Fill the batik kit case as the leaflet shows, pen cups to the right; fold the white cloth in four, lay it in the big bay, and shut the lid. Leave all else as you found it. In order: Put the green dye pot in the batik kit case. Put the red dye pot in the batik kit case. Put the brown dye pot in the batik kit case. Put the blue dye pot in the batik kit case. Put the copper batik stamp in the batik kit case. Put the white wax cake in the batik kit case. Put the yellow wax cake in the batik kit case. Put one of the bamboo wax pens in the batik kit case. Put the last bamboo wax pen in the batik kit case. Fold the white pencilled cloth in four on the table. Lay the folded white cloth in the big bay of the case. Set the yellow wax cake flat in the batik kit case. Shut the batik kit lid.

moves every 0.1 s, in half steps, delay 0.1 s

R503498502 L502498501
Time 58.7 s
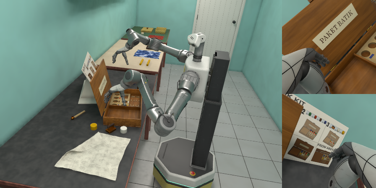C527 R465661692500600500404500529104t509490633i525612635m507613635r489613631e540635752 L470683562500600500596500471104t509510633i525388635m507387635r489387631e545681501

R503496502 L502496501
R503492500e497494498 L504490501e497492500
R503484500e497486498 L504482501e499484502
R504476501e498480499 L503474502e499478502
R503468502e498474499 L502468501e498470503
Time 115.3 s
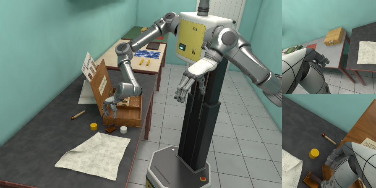C527 R464691533506600503420503560040t514523634i526578636m507578636r489543571e479611601 L554599438500600500586500551104t509510633i525388635m507387635r489387631e650596452

R502506504
hold
hold
hold
R500506503t500503501i500497500m500497500
R499516502500502500500t500503500m500497499
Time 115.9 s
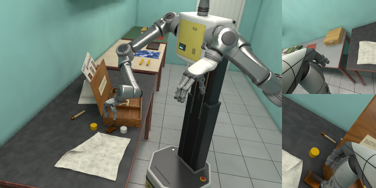C527 R464693533505600503422502562040t514523634i526578636m507578636r489543571e480611599 L554598438500600500586500551104t509510633i525388635m507387635r489387631e650596452

R502530501500504500500t501509498i500495499m500495498r500501498
R500542503500506500500t500501500i500499500m500499500r500501500
R500548503t500499500r500500501
R502546504
R502534504
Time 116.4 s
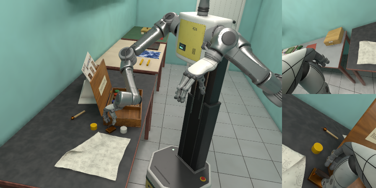C527 R464705533505600504424502565033t515526634i526575636m507575635r489544572e487618596 L554599438500600500586500551104t509510633i525388635m507387635r489387631e650596452

R502520504
hold
R500500503
hold
hold
Rt500501500i500498500m500498500
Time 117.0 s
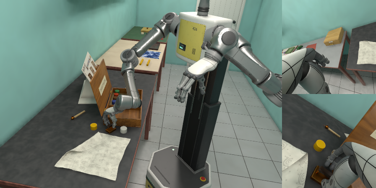C527 R464708533505600503424502564033t515526634i526575636m507575635r489543572e488619596 L554598438500600500586500551104t509510633i525388635m507387635r489387631e650596452

Rt501504501i500494500m500495500
Rm500495500
Rt501504500i500494500m500495500
Rt501506500i500494500m500495500
Ri500494500m500495500
Rt501505500i500494500m500494500
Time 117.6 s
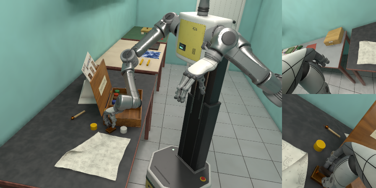C527 R464708533505600503424502564020t515531634i526567636m507568636r489543572e488619596 L554598438500600500586500551104t509510633i525388635m507387635r489387631e650596452

Rt501505500i500494500m500494500
Rt500501500i500499500m500497500
Rt501508498i499496498m500498498r500500499
Rt502515495i498494497m500495497r500500497
Rt502519493i498491497m499493496
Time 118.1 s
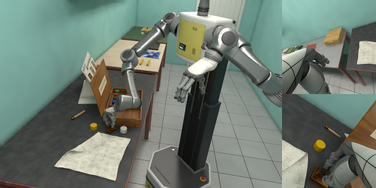C527 R464708533505600503424502564012t516535635i526563636m507564636r489543571e488619596 L554598438500600500586500551104t509510633i525388635m507387635r489387631e650596452

Rt502518494m499492496r500500497
Rt502517494i498490496m499491496r500500497
Rt501517494r500500497
Rt501517494r500500497
Rt501518494i499490497m500492497r500501497
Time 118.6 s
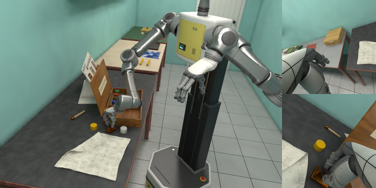C527 R464708533505600503424502564011t516536634i525563635m506563635r489544566e488619596 L554598438500600500586500551104t509510633i525388635m507387635r489387631e650596452

Rt501518494r500501497
R502486501t501518494r500501497
R500470503t501518494r500501497e484480500
R499444502498496499500t501518494
R497422500498492499500t501518494r500501499
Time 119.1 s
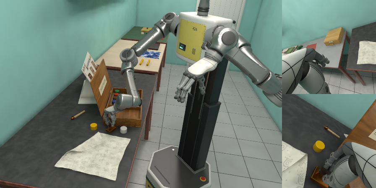C527 R464705533505600503424502564011t516536634i526562636m507563636r489545562e486617596 L554599438500600500586500551104t509510633i525388635m507387635r489387631e650596452

R494418498497482500500t501518494r500501499
R492430501496470499500t501518494
R492448517495464496500t501518494e457460542
R495466539498464496500t501518494e459466556
R499482573500468497500t501518494m499492496e460476580
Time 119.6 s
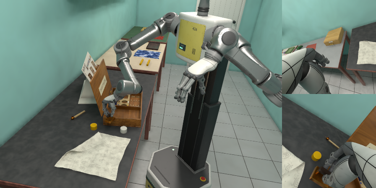C527 R463687534505600501412504547011t516536634i526562636m507563636r489546560e475607605 L554599438500600500586500551104t509510633i525388635m507387635r489387631e650596452

R506492599498474499500t501518495e464482599
R511498610500480500500t501518495e471484602
R511502610501484498500t501518494e481486596
R512506608501486498500t501518494e489488595
R513506607503488500500t501518494e493486593
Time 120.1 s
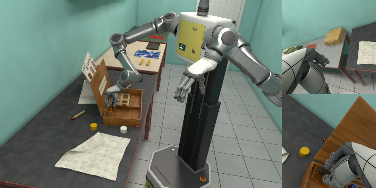C527 R464685561505600502403505524011t516536635i526562636m506563635r489546560e466601637 L554598439500600500586500551104t509510633i525388635m507387635r489387631e650596452

R515506608503488500500t501518494e497484592
R515504608502490501500t501518494e501482592
R516504609502490501500t501518494e509482593
R518502608502490501500t501518494e513478591
R520502607501492498500t501518494e517474589
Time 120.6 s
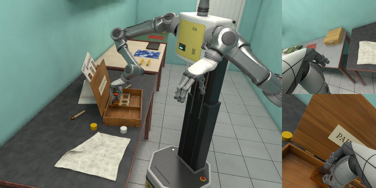C527 R468687590504600504401503513011t516536635i526562636m506563635r489546560e467596663 L554598438500600500586500551104t509510633i525388635m507387635r489387631e650596452

R523502607501492498500t501518494e521472590
R524500605502492501500t501518494e526474587
R527498605502494501500t501518494e530470585
R530500605500494500500t501518494e534466583
R530506605500494500500t501518494
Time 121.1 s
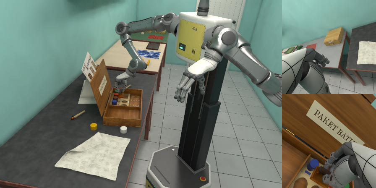C527 R475687619503600505400503506011t516536635i526562636m506563635r489546560e475588687 L553598439500600500586500551104t509510633i525388635m507387635r489387631e650596452

R528518601500496500500t501518494
R525530591500496500500t501518494
R518546562t501518494e522508524
R509556530t501518494e505528497
R504548508t501518494e500532487
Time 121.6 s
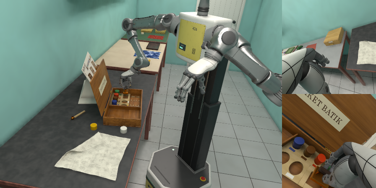C527 R480694640502600505400502502011t516536635i526562636m506563635r489546560e483586699 L554598439500600500586500551104t509510633i525388635m507387635r489387631e650596452

R500530500t501518494e499522489
R502514501t501518494
R504502501t501518494
Rt501518494
Rt500518494
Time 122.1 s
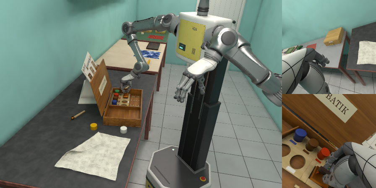C527 R481702641503600505400503502011t516536635i526562636m506563635r489546560e483591697 L553598439500600500586500551104t509510633i525388635m507387635r489387631e650596452

R500498500t500518494
Rt500518494
R500498500t500518494
R498498499t500518494
Rt500518494
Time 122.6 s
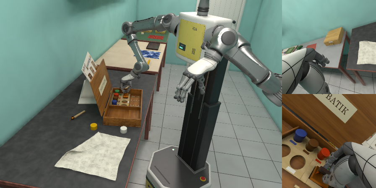C527 R481702641503600505400503502011t516536635i526562636m506563635r489546560e483591697 L553598439500600500586500551104t509510633i525388635m507387635r489387631e650596452

Rt500518494
Rt500518494
Rt500518494
R503498502499500502500t500518494
R503500502498500503500t500518494
R502502504498500503500t500518494
R502500504496502502500t500518494
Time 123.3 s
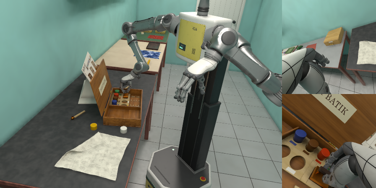C527 R480702641501600504400501502011t516536635i526562636m506563635r489546560e483592697 L553598439500600500586500551104t509510633i525388635m507387635r489387631e650596452

R500500503t500518494
Rt500518494
R502502501t500518494
R503508502t500518494
R502512501t500518494
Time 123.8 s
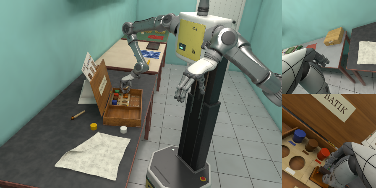C527 R480703641501600503400501503011t516536635i526562636m506563635r489546560e484592698 L553598439500600500586500551104t509510633i525388635m507387635r489387631e650596452

R502514501499500502500t500518494
R502510501t500518494
R502504501t500518494
Rt500518494
Rt500518494m500493497
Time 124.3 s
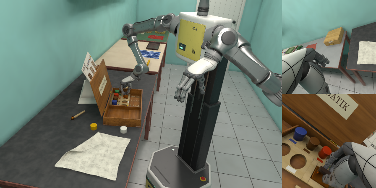C527 R480706641500600502400500503011t516536635i526562636m506563635r489546560e484594697 L553598439500600500586500551104t509510633i525388635m507387635r489387631e650596452

Rt500518494
Rt500518494
Rt500518494
R503498502t500518494
Rt500518494
Rt500518494
Rt500518494
Rt500518494
Rt500513496i498492498m500494498
Rt500505499i499497499m500498499
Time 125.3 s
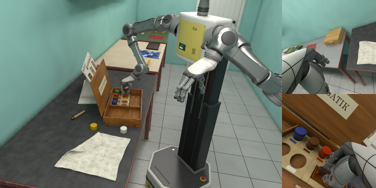C527 R480706641500600502400500503011t516536635i526562636m507563635r489546560e484594697 L553598439500600500586500551104t509510633i525388635m507387635r489387631e650596452

R502496501t500499500i500500499m500501500
R502492501i500501500
R502490501i500501500m500501500
R502482501t500500499i500501500
R501470498t500497500i500503500m500503500e495478503
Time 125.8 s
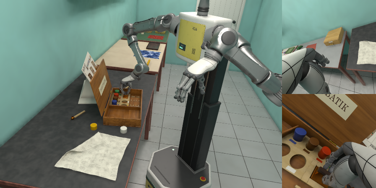C527 R481705641500600502400500503015t516534635i526565636m507565636r489546560e484594698 L553598439500600500586500551104t509510633i525388635m507387635r489387631e650596452

R501452488500496500500t499494499i500508499m500506499r500499503e492468504
R502440468500492500500t499492500i500510500m500509500r500498506e488468499
R499456436498488499500t498491500i500510500m500510500r500497507e478492476
R499482408498482499500t498490500i499510500m500510500r500498507e468520450
R500500393497480500500t498489500i499510500m500511500e465536435
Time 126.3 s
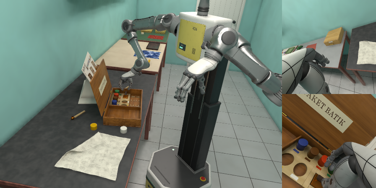C527 R480693631501600502400501496035t514525634i526576636m507576636r489543567e479590693 L554598439500600500586500551104t509510633i525388635m507387635r489387631e650596452

R500508393497478500500t498489500i500511500m500511500r500500503e468540427
R500512393498478499500t499493500e471538424
R501510394498480499500e473534421
R501504394497480500500r500500501e474528419
R502500393497480500500e477522416
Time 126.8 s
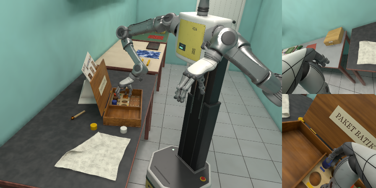C527 R480696604501600501403501478059t512513634i526588636m507588636r489543571e473598677 L553598439500600500586500551104t509510633i525388635m507387635r489387631e650596452

R504496394499480502500e478516414
R506492395499482502500e482512412
R508488395500482500500e485510412
R508486395500482500500e489506410
R510486396499482502500e492502413
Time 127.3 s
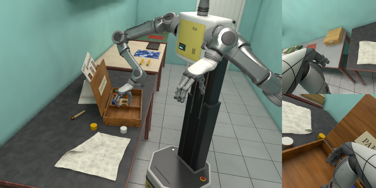C527 R481695574501600501408501460059t512513634i526588636m507588636r489543571e468602653 L553599438500600500586500551104t509510633i525388635m507387635r489387631e650596452

R511486395499482502500e495498412
R510488396500482500500e499498413
R509492398498482499500e504498417
R510504406497484500500e510504422
R509514421497486500500
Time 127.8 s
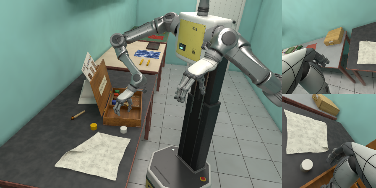C527 R483692545500600501416501445059t512513634i526588636m507588636r489543571e467602629 L554599438500600500586500551104t509510633i525388635m507387635r489387631e650596452

R505522451499490502500
R503522480
R501514498
hold
R501500506498500499500
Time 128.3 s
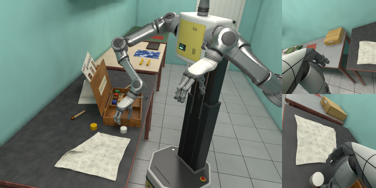C527 R485697532500600501421500439059t512513634i526588636m507588636r489543571e470606619 L554598438500600500586500551104t509510633i525388635m507387635r489387631e650596452

hold
hold
R500506503
R500516503
R500530503e511518493
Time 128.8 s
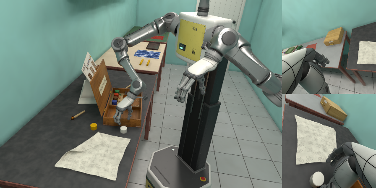C527 R485699532500600500421500439059t512513634i526588636m507588636r489543571e471607620 L554599438500600500586500551104t509510633i525388635m507387635r489387631e650596452

R500542503e515524491
R500548503e519530492
R500546503e519530495
R500534503e515522494
R500520503
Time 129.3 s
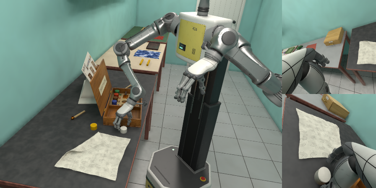C527 R485709532500600501421500439059t512513634i526588636m507588636r489543571e474613618 L554598438500600500586500551104t509510633i525388635m507387635r489387631e650596452

R500508503
hold
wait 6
Rt501504500i500496500m500496500
Rt501507500i500493500m500493500
Rt502510500i500490500m500490500
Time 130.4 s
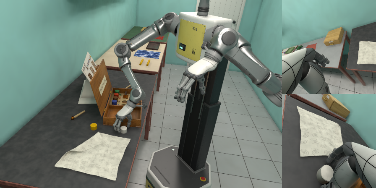C527 R485712533500600500421500439058t513514634i526588636m507588636r489543571e475615618 L554598438500600500586500551104t509510633i525388635m507387635r489387631e650596452

R500498503t502511500i500489500m500489500
Rt502510500i500494500m500494500
Rt500499500
Rt500504499i499496499m499497499r500500499
Rt501511497i499493498m499494497r500500497
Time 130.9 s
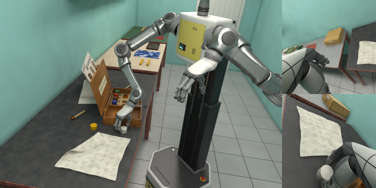C527 R485712533500600500421500439039t514522635i526577636m507577636r489543571e475615618 L554598438500600500586500551104t509510633i525388635m507387635r489387631e650596452

Rt501518496i499491498m499492497
Rt501517496r500500497
Rt501518496i499490498m500492498r500500497
Rt501517496r500500497
Rt501517496r500500497
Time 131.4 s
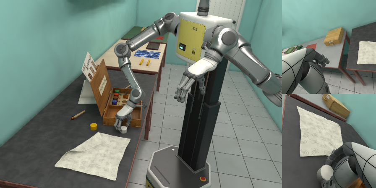C527 R485712533500600500421500439036t514524634i526576636m506575635r489543567e475615618 L554598438500600500586500551104t509510633i525388635m507387635r489387631e650596452

Rt501517496r500501497
Rt501517496r500501497
R500490503t501517496r500501497
R500480503t501517496r500501498
R499460504t501517496
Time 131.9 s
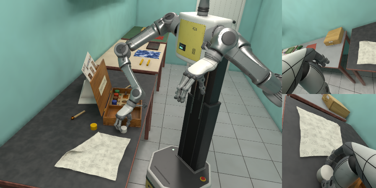C527 R484710533500600500421500439035t514524634i526576636m506575635r489544562e475614619 L554598438500600500586500551104t509510633i525388635m507387635r489387631e650596452

R499434507500498500500t501517496r500502499e475458506
R498418522500496500500t500517496e465442519
R492414542500492500500t500517496e460434542
R487430569500490500500t500517496e464440566
R484458592500490500500t500517496e474454586
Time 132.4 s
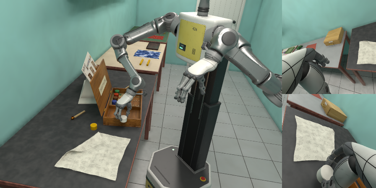C527 R483692539500600500423500436035t514524634i526576636m506575635r489546561e468603624 L554599438500600501586500551104t509510633i525388635m507387635r489387631e650596452

R486486603t500517496e485472595
R488504607500496497500t500517496e495482595
R489514608501496498500t500517496i498490498e502488595
R492518608t500517496e509492593
R493516606t500517496e513488591
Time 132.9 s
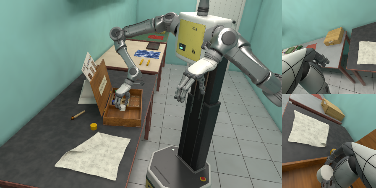C527 R480691566500600500427500432036t514524634i526576636m506575635r489546561e464595650 L554599438500600500586500551104t509510633i525388635m507387635r489387631e650596452

R495512608500498500500t500517497e518484590
R499508608t500517497e521478590
R502502608t500517496e524472590
R503498606t500518496e528468588
R506496606t500518496e532464586
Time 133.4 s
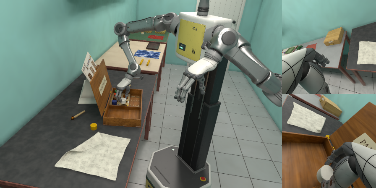C527 R479693595500600500427500431036t514524634i526575636m506575635r489546561e470590675 L554598439500600500586500551104t509510633i525388635m507387635r489387631e650596452

R507502605t500517496e537470580
R507516602t500517496e538480568
R506534581t500517496
R504552544t499517496
R503554515t499517496
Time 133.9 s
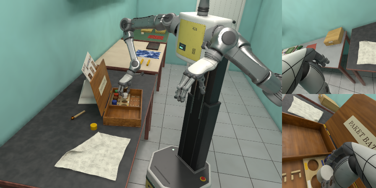C527 R480698620500600500427500431036t514524634i526575636m506575635r489546561e479584695 L554598439500600500586500551104t509510633i525388635m507387635r489387631e650596452

R500540503t499517496
R500522500t499517496
Rt499517496m501493498
Rt499517496
Rt499517496
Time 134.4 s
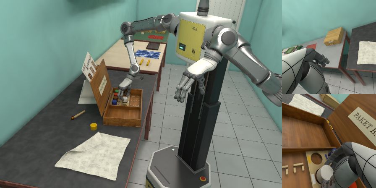C527 R480706621500600500427500431036t514524634i526575636m507575635r489546561e481591694 L553598439500600500586500551104t509510633i525388635m507387635r489387631e650596452

R502500501t499517496
Rt499517496
R503502500t499517496
R503506500t499517496e495504491
R502510501t499517496
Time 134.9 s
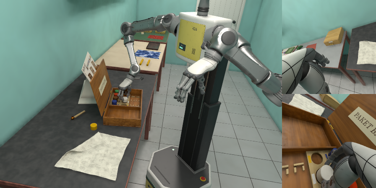C527 R480707621500600500427500431036t514524634i526575636m507575635r489546561e480592694 L553598439500600500586500551104t509510633i525388635m507387635r489387631e650596452

R502514501t499517496
R502516501t499517496
R502510501t499517496
R502504501t499517496
R502500501t499517496
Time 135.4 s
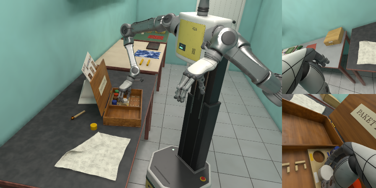C527 R480710621500600500427500431036t514524634i526575636m507575635r489546561e481594693 L553598439500600500586500551104t509510633i525388635m507387635r489387631e650596452

Rt499517496
Rt499517496
Rt499509498i499495499m500496499
R502496501t500501500i500499500m500499500
R502492501t500499500i500501500m500501500
R502492501
